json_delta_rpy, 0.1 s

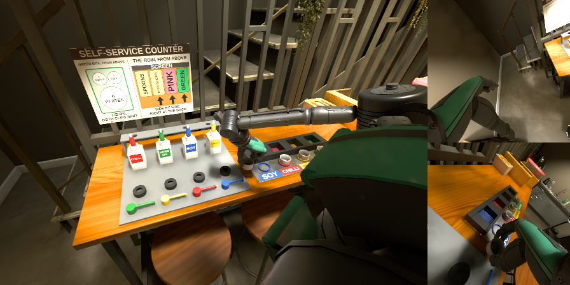R 333 -513 69, 1 1 -100, -29 -96 -1, 35, tips 15 20 124, 24 70 126, 6 71 125, -10 43 56, -22 42 51. L 325 375 537, 0 0 -100, -100 0 0, 96, tips 15 12 123, 21 -106 124, 4 -106 125, -13 -107 122, -28 -104 102. Base. Head -45 36. Camera 66 -62 528, 57 -57 -59, -71 -71 1

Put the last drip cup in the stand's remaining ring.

{"right": {"position": {"x": -7.2, "y": -18.5, "z": -1.7}, "rotation": {"roll": 0.1, "pitch": -0.1, "yaw": -1.5}, "grip": 0.22}}
